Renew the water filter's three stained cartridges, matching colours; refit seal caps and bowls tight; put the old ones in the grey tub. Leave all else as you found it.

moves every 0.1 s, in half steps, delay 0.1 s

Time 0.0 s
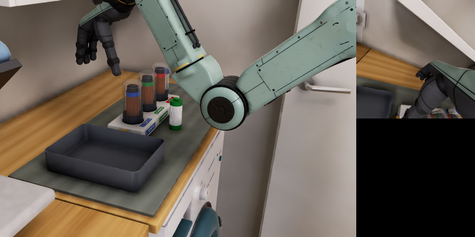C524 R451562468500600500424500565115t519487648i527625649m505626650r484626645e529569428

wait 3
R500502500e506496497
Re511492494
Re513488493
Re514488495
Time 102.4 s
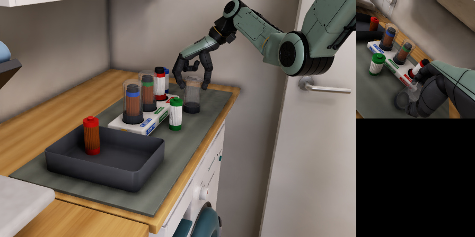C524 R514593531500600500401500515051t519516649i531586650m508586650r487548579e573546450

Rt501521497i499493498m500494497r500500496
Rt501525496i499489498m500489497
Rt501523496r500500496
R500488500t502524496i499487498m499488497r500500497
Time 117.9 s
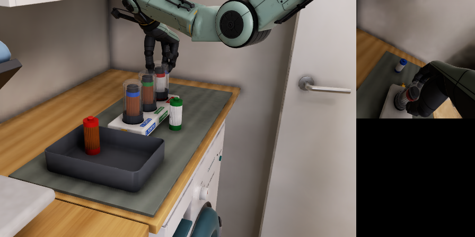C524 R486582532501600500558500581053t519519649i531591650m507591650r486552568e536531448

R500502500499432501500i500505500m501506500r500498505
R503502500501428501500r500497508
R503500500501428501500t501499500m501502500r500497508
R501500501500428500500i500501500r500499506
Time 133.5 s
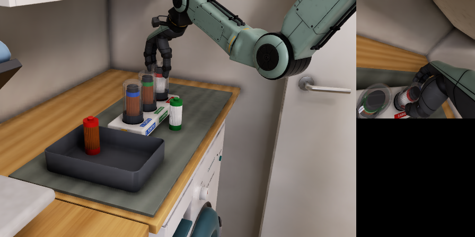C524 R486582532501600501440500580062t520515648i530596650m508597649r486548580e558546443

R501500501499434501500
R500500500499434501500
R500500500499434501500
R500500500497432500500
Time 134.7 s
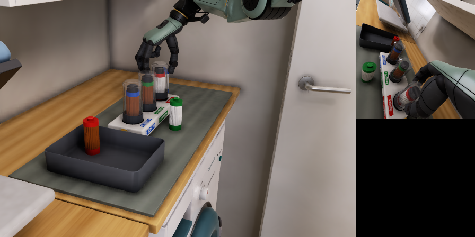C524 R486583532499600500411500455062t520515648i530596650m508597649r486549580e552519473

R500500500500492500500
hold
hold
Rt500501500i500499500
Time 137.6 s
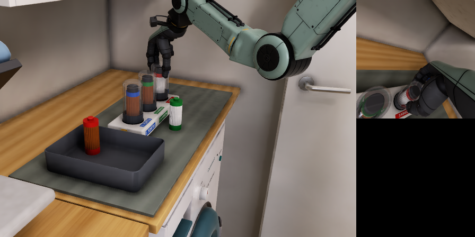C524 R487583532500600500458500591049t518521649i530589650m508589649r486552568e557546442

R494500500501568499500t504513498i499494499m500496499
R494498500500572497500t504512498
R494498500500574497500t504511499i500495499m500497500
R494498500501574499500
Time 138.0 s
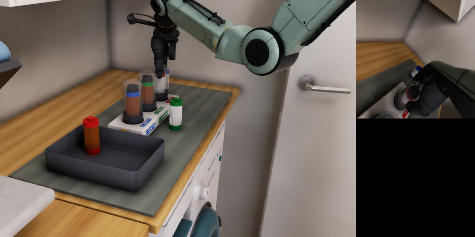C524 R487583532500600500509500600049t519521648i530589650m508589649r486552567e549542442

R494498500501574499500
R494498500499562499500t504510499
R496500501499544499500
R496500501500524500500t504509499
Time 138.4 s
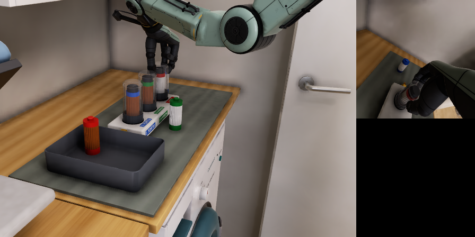C524 R487583531500600500557500582049t519522649i531590650m508590650r486552567e537532447

Rt504508499
hold
hold
R499500501
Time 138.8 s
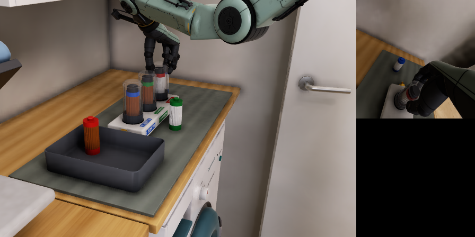C524 R487583531500600500566500575049t519521649i531590650m508590650r486552567e534528449

hold
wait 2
R496500501t502506500i499497500m500498500
R494500500500496500500t500501500i500499500m500499500
R494500500500492500500t500499500i500501500m500501500
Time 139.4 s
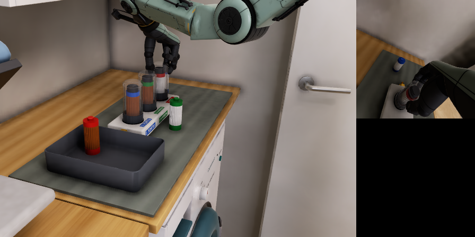C524 R487583532500600500566500576050t519521649i530590650m508590650r486552567e535529449

R496500501500488500500
R496500501500478500500t500499500i500501500m500501500
R497500500500466500500t500499500i500501500m500501500
R499500499500448500500t500496500i500504500m500503500
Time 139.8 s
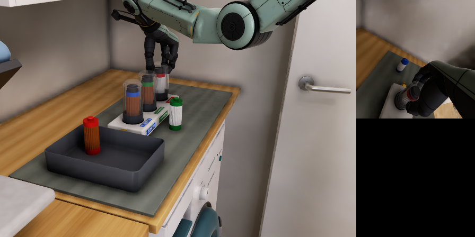C524 R486583532500600500555500584053t519520649i530591650m507592650r486552567e537531448

R501500499500434500500t501496500i500505500m501506500r500498504
R503500500500428500500r500499506
R501500501501428501500m500502500r500499506
R501502501500430503500r500499507
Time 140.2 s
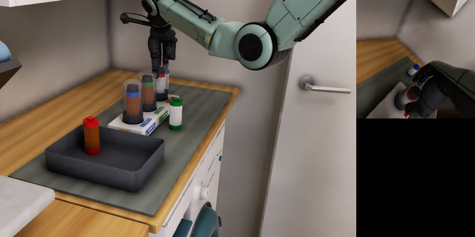C524 R486583532501600500508500600062t520516649i530596650m508597650r486550572e546540442

R501502499499432501500m500499500r500499506
R500500500500434500500r500499504
R500500500500434503500r500499502
R501500501499434501500
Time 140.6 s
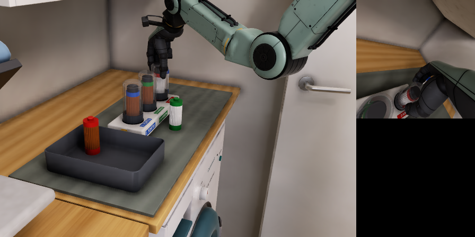C524 R486583532501600500458500591062t520515649i530596650m508597650r486549579e555545441

R501500501499434501500r500500501
R501500501499436501500
R501502501499436501500
R500500500499434501500
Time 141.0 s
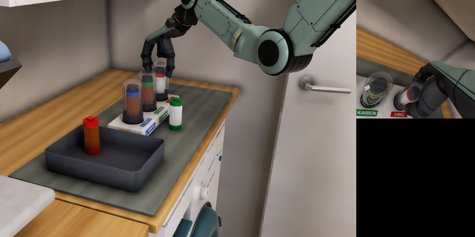C524 R486583532501600501420500560062t520515649i530596650m508597650r486548580e559544446

R500500500499432501500
R500500500499430501500
R501500501497430500500
R501500501497434500500
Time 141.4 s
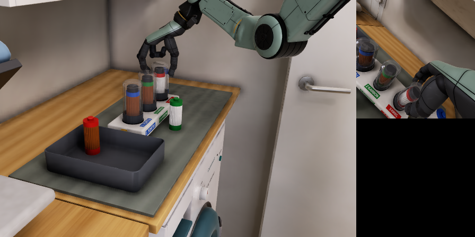C524 R486583532500600502401500512062t520515649i530596650m508597650r486548580e559538456

R500498500497442500500
R501498499497448500500
R501498499499450501500
R500498500500456500500
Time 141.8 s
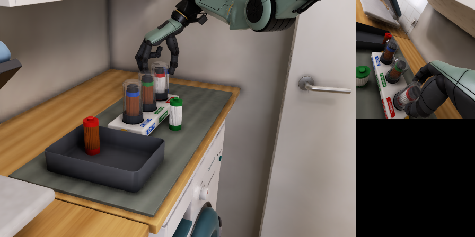C524 R486583532500600501405500468062t520515649i530596650m508597650r486548580e554525469

R499498501499466499500
R500498500499480499500
hold
R501500499
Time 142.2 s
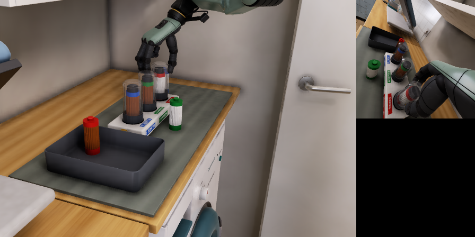C524 R486583532500600500414500448062t520515649i530596650m508597650r486548580e550512477

hold
hold
Rm500499500
Rt500504500i500496500m500496500
Rt500505500i500495500m500495500
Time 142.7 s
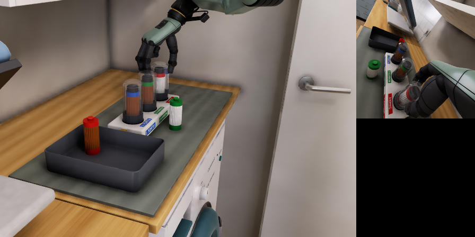C524 R486583532500600500414500449062t520515649i530596650m508596650r486548580e550512477

Rt500505500i500495500m500495500
Rt499500500i501500500m500499500
Rt500505499i500498499m500498499r500500499
Rt501514498i499495499m500495498r500500496
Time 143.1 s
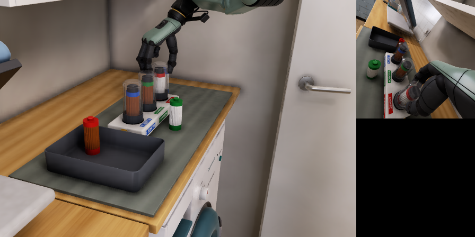C524 R486583532500600500414500449054t519519649i531592650m508591650r486548580e550512477

Rt501522496i499490498m500491497
Rt501522496i499491499m500492498r500500496
R499500499500510500500t502523496i499489499m500490498r500500497
R499500499500524500500r500500497
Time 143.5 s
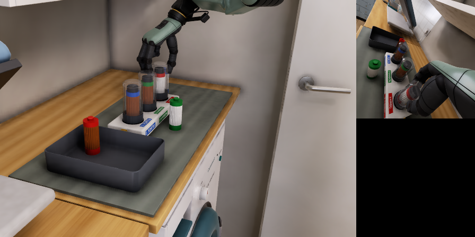C524 R486583532500600500414500450048t519522648i531590649m508589649r486548575e550512477

R499500499500538500500t502522496r500501497
R499500499500548500500t502518497i499492499m500493499r500501497
R499500499501552501500t501514498i499494499m500495499r500501497
R497500497501556501500t501510499i500496500m500497500r500501497
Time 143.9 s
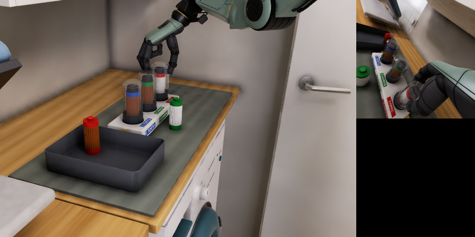C524 R487583532500600500403500478048t519521649i531589650m508589649r486549571e554524469

R497502497500564500500t501508499i500497499r500501497
R497502500500572500500t502507499i500498499m500498499r500501498
R499502499500572500500t503506500i500499500r500501500
R497500497501570499500t503507499i499498500r500500501
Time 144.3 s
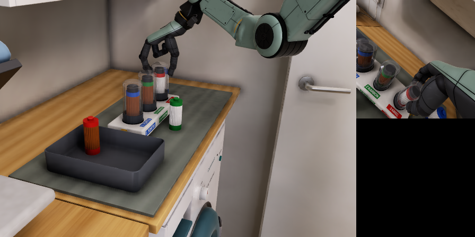C524 R487583532500600500404500527050t518520649i531589649m508589649r486551568e559538457

R496500499501570499500t503512499i499496500m499496500
R496500499503568500500t503514498i499494499m499494499
R497500497503566500500m500495499r500501499
R496500499500566500500
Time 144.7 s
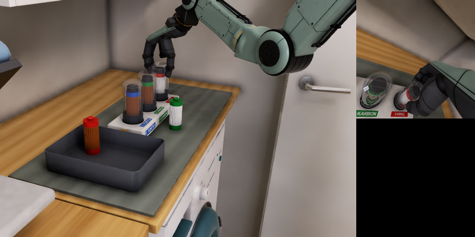C524 R487583532500600500430500571049t519521649i530589650m508588650r486551569e559544446

R496500499500566500500t503512498
R496500499501566499500t503511499i500496500m500496499
R496500499501566499500t503510499
R496500499501568499500
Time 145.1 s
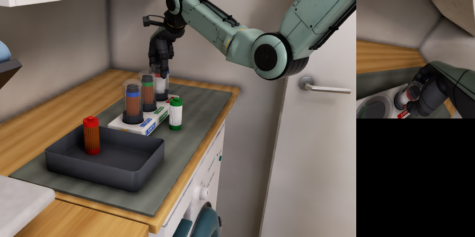C524 R487583532500600500472500596049t518521649i531589650m508589650r486552568e556545441

R496500499501570499500t504509499m500496499
R494500500500572497500t504508499i499497499m500497499
R494500500499574499500t504507499r500500501
R494500500500576500500m500497500r500499501
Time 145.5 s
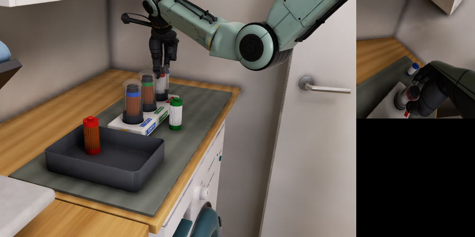C524 R487583532500600500525500597049t519521649i530590650m508589649r486552568e547541442

R494498500501566499500t503511499i500495500m500495500
R494500500500550497500t504515498i500493499m500493499
R494500500499530499500t504516498i500492499m500492498r500501499
Rt504513498i499493499m500493498
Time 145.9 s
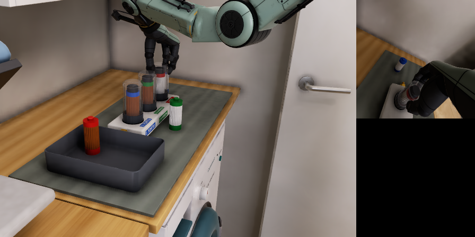C524 R487583531500600500564500577049t519522648i531590650m508589650r486551569e536530448

R496500501500502500500t504511499i499494499m500494499
Rt504509499i499495499m500495499
R499500501t503508499i500496499m500496499
hold
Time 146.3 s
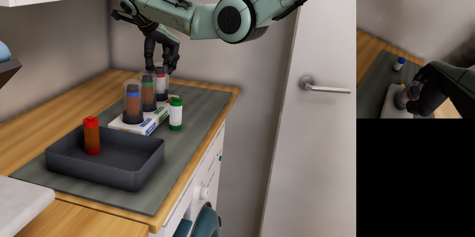C524 R487583531500600500566500575049t519521649i530590650m508589650r486552568e534528449

hold
R497500500
hold
Rt501505500i500498500m500498500
R496500501500498500500t500501500i500499500m500499500
R494500500500494500500t500499500i500501500m500501500
R496500501500492500500
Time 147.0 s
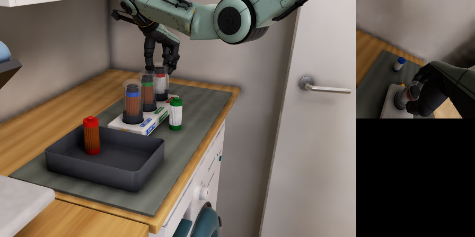C524 R487583532500600500565500576051t519520649i531590650m507590650r486552568e534528449

R496500501500486500500t500499500i500501500m500501500
R497500500500474500500t500499500i500501500m500501500
R499500499500458500500t501495500i500504500m500504500
R500500500499440501500i500505500m501506499r500498505
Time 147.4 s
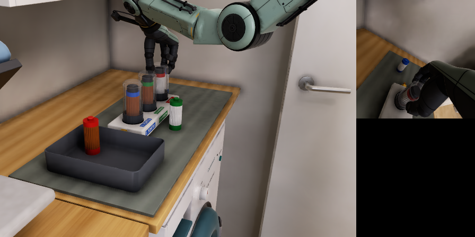C524 R486583532501600500552500585054t519519649i531592650m507592650r486552568e537532447

R500500500499430501500t500497500m501505499r500499506
R503500500501428501500m500502500r500499506
R503500500501430501500r500499506
R501502501501432501500m500499500r500498505
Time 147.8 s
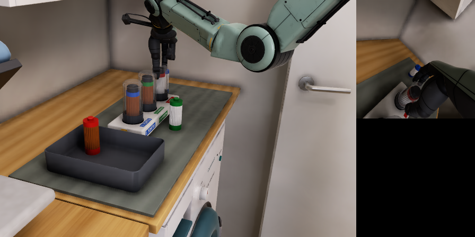C524 R486583531501600500503500600063t519515649i531596650m508598650r486550574e548541442

R500500500500432503500r500499504
R500500500499432501500
R501500501499434501500r500500501
R501502501499436501500
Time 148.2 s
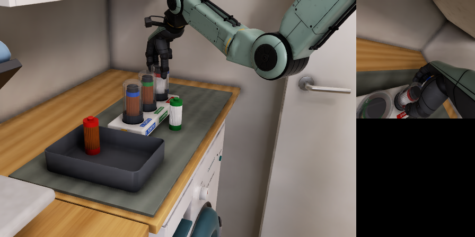C524 R486583532501600500453500588062t519515649i531596650m508597650r486549579e556545442

R501500501499436501500
R501500501499436501500
R500500500499434501500
R500500500499434501500
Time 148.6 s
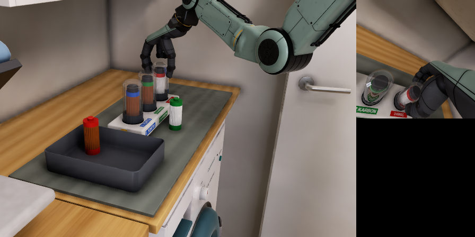C524 R486583532501600501413500550062t519515649i531596650m508597649r486549580e560543449

R501500501499432501500
R501500501497430500500
R500498500497430500500
R500498500497438500500
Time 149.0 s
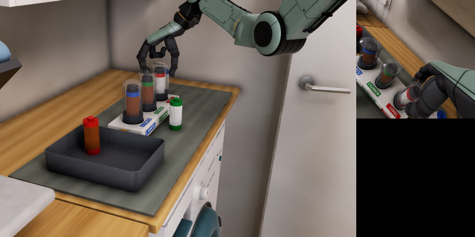C524 R486583532501600501400501506062t519515649i531596650m508597649r486549580e558537458

R500498500499446501500
R501498499499448501500
R501500499497452500500
R500498500499458499500
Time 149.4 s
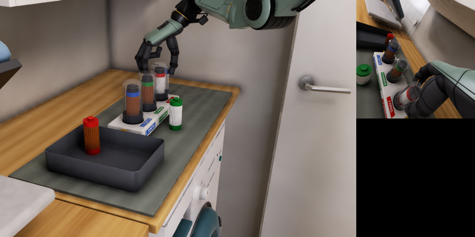C524 R486583532500600501406500465062t519515649i531596650m508597649r486549580e554524470

R500498500500470500500
R500498500
hold
hold
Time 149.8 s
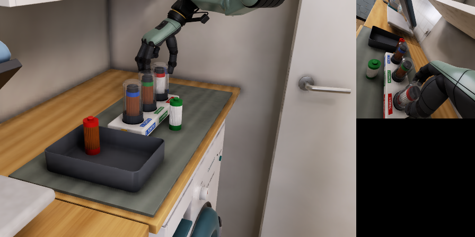C524 R486583532499600500414500449062t519515649i531596650m508597649r486549580e550512477

hold
Rt500504500i500496500m500497500
Rt500505500i500495500m500495500
Rt500505500i500495500
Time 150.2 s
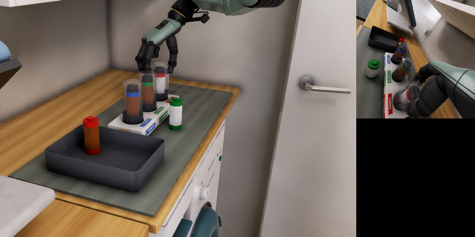C524 R486583532500600500414500449059t519517649i531594650m508595650r486549580e550512477

Rt500499500i500495500m500496500
Rt500499500i500495500m500496500
Ri500495500m500496500
Ri500501500m500496500
Rm500496500
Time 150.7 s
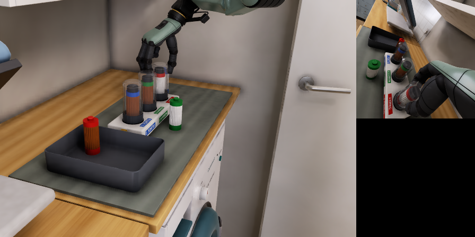C524 R486583532499600500414500449052t519517649i531588650m508589649r486549580e550512477

Rt500501500i500499500m500501500
Rt501517498i499491499m500494498r500500499
Rt502533493i498483497m500486496r500500496
Rt504543487i498478494m499480493
R500500500500508500500r500500496
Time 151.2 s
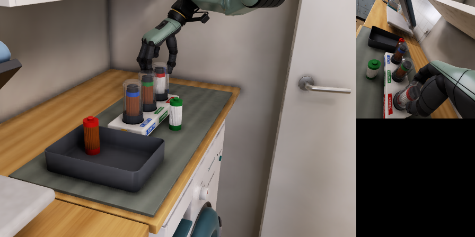C524 R486583532500600500414500449048t519520649i531587650m508587649r486549578e550512477

R500500500500522500500t504543487i497477494m499478493r500500497
R500500500500536500500r500500497
R499500499500546500500r500501497
R500500500500552500500
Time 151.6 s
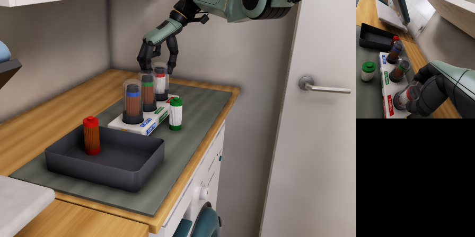C524 R486583532500600500407500463047t519521649i531587650m508586650r486549573e553520472

R500500500500556500500m500479492r500501497
R499502499500564500500
R499500499500570500500r500501497
R500500497500570500500
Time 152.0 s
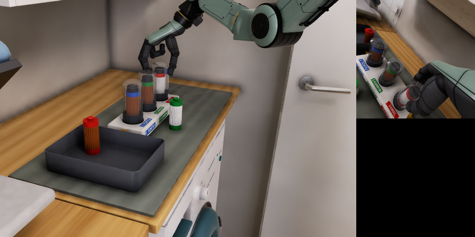C524 R486583532500600500400500506047t519521649i531587650m508586650r486550570e558535460

R499500499501570499500
R499500499501568499500
R497500497500566500500
R497500497500566500500
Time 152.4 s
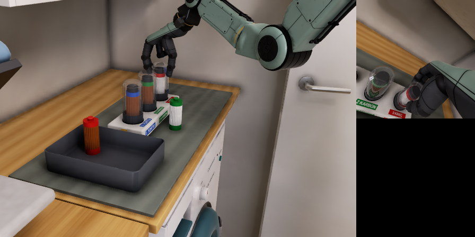C524 R486583532500600500417500556047t518521649i531586650m508586650r486551568e560543448

R497500497501564499500
R497500497501562499500
R497500497501552499500t507544486r500501499
R497500497500542497500
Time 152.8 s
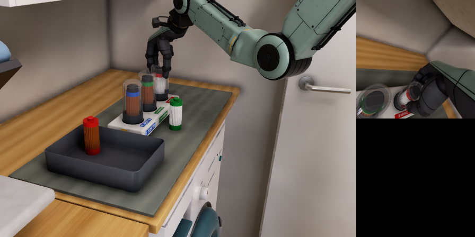C524 R487583532499600500453500588046t518521649i531586650m508586650r486551568e557546442

R497500497499534499500
R496500496500530500500
R494500497501526499500
R494500497500524497500
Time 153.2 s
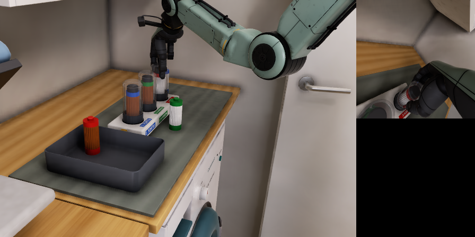C524 R487583532499600500480500598046t518521649i531587650m508586650r486552567e554545441

R494500497499522499500
R494500497499520499500
R494500497499520499500
R494500497500522500500
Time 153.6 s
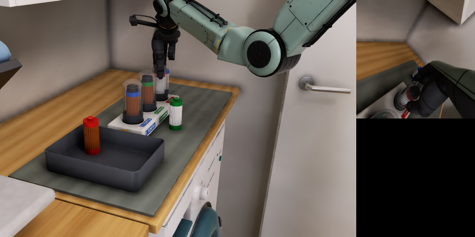C524 R487583532500600500499500600046t517521649i531587650m508587650r486552567e550543441

R494500497500522500500
R494500497499520499500t509543487
R496500499499520499500
R496500499499522499500
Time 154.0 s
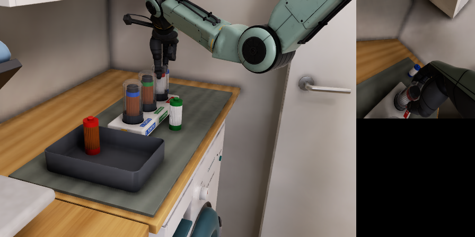C524 R487583532500600500515500599046t516521649i531586650m508587650r486552567e547541442

R494500497499522499500
R494500497499522499500t511543487
R496500499499522499500
R494500497499522499500
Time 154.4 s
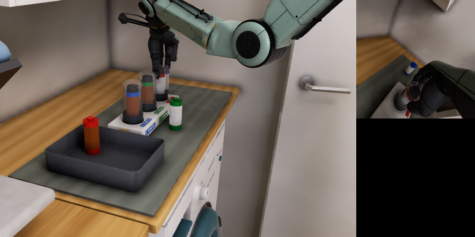C524 R487583532500600500529500596046t516521648i532586650m508587650r486552567e544539443

R494500497500524500500t513543486
R496500499500522500500
R496500499499516499500
R494500497499512499500
